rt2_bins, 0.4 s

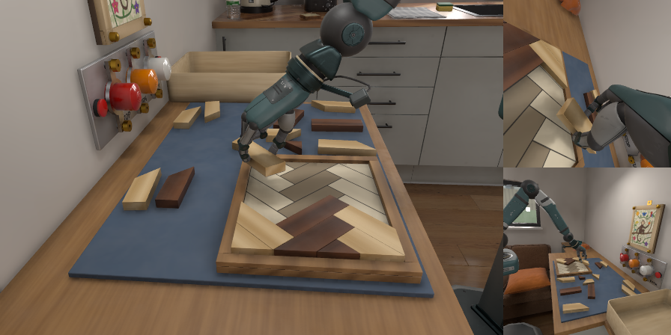R 598 -127 84, 8 -33 -94, 98 18 3, 22, tips 15 21 124, 15 72 125, 7 44 65. Base. Camera 773 446 382, -24 -85 -48, -96 28 -2

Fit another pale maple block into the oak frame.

0 140 185 117 125 127 157 237 128 128 128 128 128 128 128 128 128 128 128 128
